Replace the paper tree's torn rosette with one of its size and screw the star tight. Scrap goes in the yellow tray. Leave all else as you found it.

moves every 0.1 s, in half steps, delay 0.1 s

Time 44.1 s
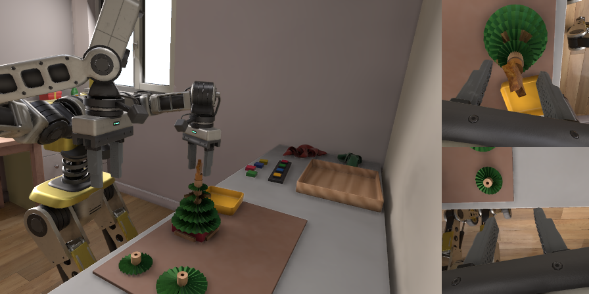C515 R449557377500600500471500404046e383523358 L490571436500600500441500581057e486527508

L500502500500612500500
L500500500500612500500
L500500500500612500500e500504497
L500500500499612498500
L500500500499612498500
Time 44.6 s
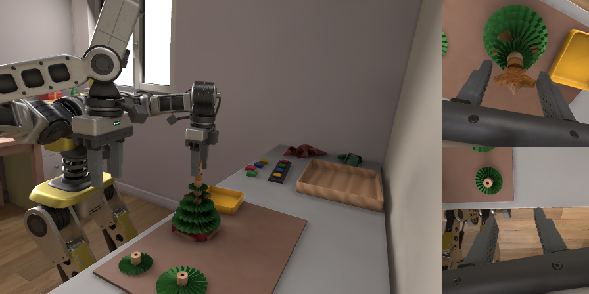C515 R449557376500600500471500404046e383523358 L490571436500600500539500592057e486529507

L500500500500612500500e500504497
L500500500500602500500
L500500500500584500500
L500500500500556500500
L500500500500526500500
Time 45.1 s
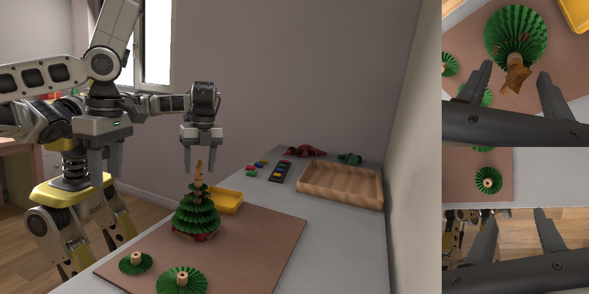C515 R449557377500600500471500404046e383523358 L490571436500600500597500524057e487530507

hold
hold
L502500499500500500460
L502500499500500500460
L500500500500500500460
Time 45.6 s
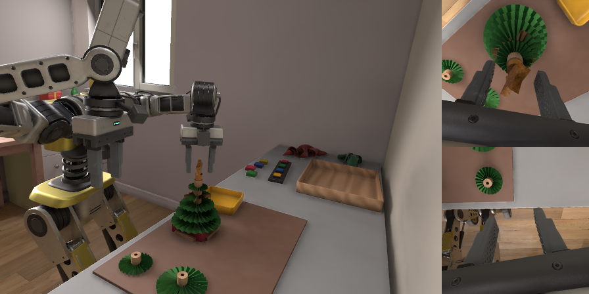C515 R449557376500600500471500404046e383523358 L491571436500600500598500521035e487530507

L498500501500500500489
L500500500
L500500500500500500497
hold
hold
hold
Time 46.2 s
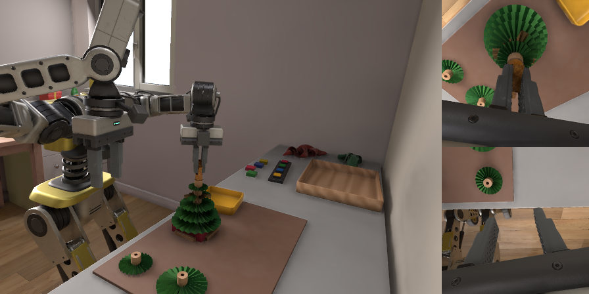C515 R449557376500600500471500404046e383523358 L490571436500600500598500521009e487530507

hold
L500500500500472500500
L500500500500442500500e499490498
L500500500500416500500
L500500500500398500500
L500500500500390500500
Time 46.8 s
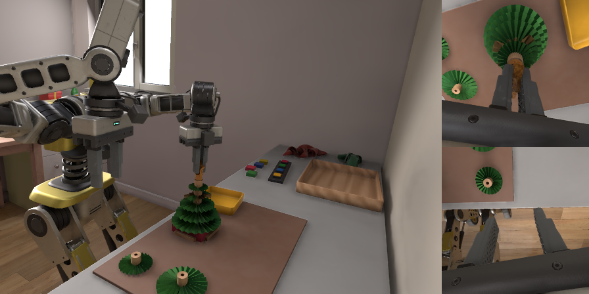C515 R449557376500600500471500404046e383523358 L490571436500600500578500563009e486529508

L500500500500388500500e499492498
L500500500500388500500
L500500500500388500500
L500500500500388500500e498490501
L500500500500388500500
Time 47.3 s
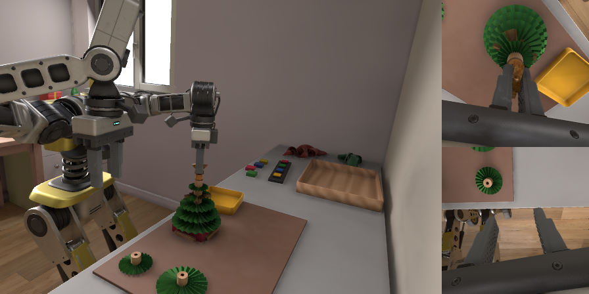C515 R449557376500600500471500404046e383523358 L490571436500600500486500599009e486528508

L500500500500388500500
L500500500500388500500e498492501
L500500500500388500500
L500500500498388501500
L500500500498388501500e498490501
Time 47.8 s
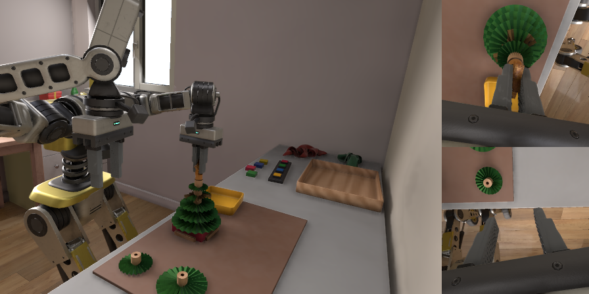C515 R449557376500600500471500404046e383523358 L490571436500600500404500529009e486526508

L500500500500388500500
L500500500500388500500
L500500500500388500500e497488500
L500500500500388500500
L500500500500388500500
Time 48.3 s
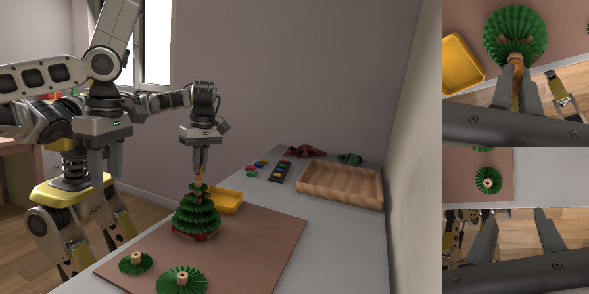C515 R449557376500600500471500404046e383523358 L491571436500600500420500440009e485523508

L500500500500388500500e497488502
L500500500500388500500
L500500500500388500500
L500500500500388500500e496486501
L500500500500388500500
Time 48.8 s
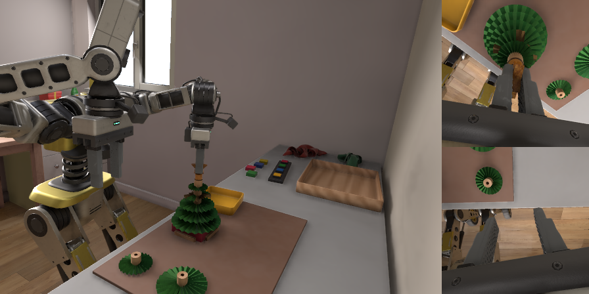C515 R449557377500600500471500404046e383523358 L491571436500600500520500402009e484520508

L500500500500388500500
L500500500500388500500e494484499
L500500500500390500500
L500500500500406500500
L500500500500428500500
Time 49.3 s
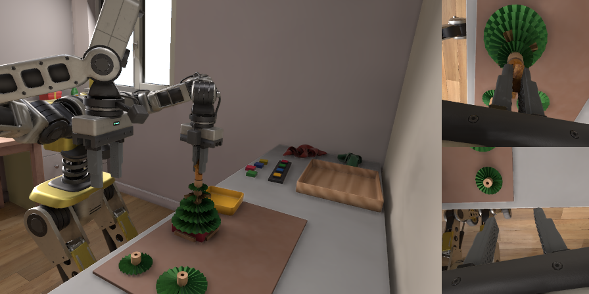C515 R449557376500600500471500404046e383523358 L491571436500600500590500456009e483517508

L500500500500458500500
hold
hold
hold
L500500500500500500540
L500500500500500500540
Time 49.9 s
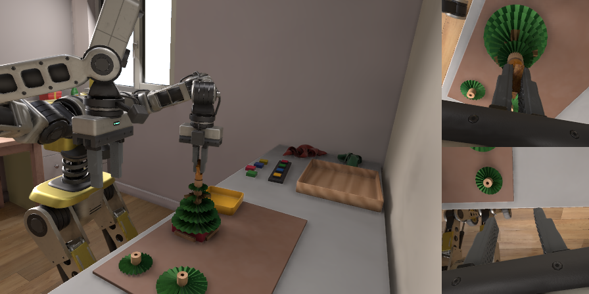C515 R449557376500600500471500404046e383523358 L490571436500600500598500480009e483516508

L500500500500500500540
L500500500500500500510
hold
hold
L500500500500516500500
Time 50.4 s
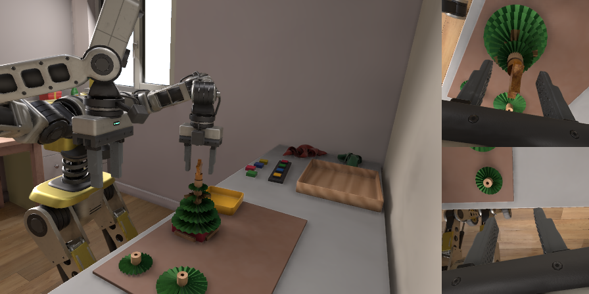C515 R449557376500600500471500404046e383523358 L490571436500600500598500481056e483516508

L500500500500542500500
L500500500500570500500e502504499
L500500500500594500500
L500500500500606500500
L500500500500610500500
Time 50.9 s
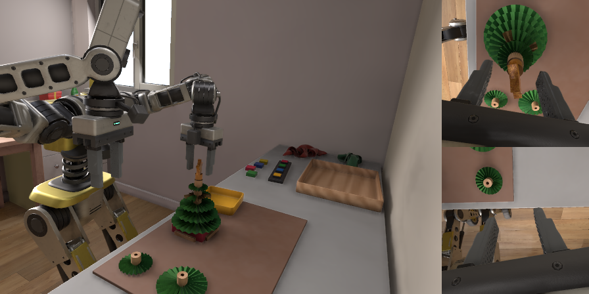C515 R449557376500600500471500404046e383523358 L490571436500600500572500430056e484518508

L500500500500612500500e503510500
L500500500500612500500
L500500500500612500500
L500500500500612500500e503510500
L500502500500612500500
